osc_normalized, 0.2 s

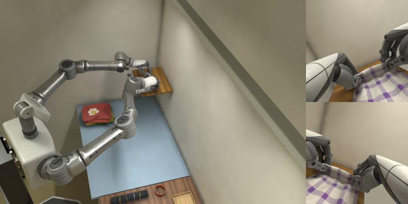R 889 80 1175, 51 20 -84, 85 -30 44, 0, tips 18 47 132, 28 60 135, 6 62 136, -11 54 131. L 923 189 1177, 34 -36 -87, -87 23 -44, 0, tips 18 -48 133, 18 -62 136, 6 -57 134, -11 -54 132. Base. Camera -105 -1071 2435, 48 55 -68, 80 -60 7

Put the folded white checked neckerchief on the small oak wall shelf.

[0.012, 0.023, -0.011, -0.005, 0.003, 0.000, 1.00, 0.000, 0.000, 0.000, 0.000, 0.000, 0.000, 0.000, 0.000, 0.000, 0.000, 0.000, 0.000, 0.012, 0.023, -0.013, -0.005, 0.003, 0.000, 1.00, 0.000, 0.000, 0.000, 0.000, 0.000, 0.000, 0.000, 0.000, 0.000, 0.000, 0.000, 0.000, 0.106, 0.233, -0.079]
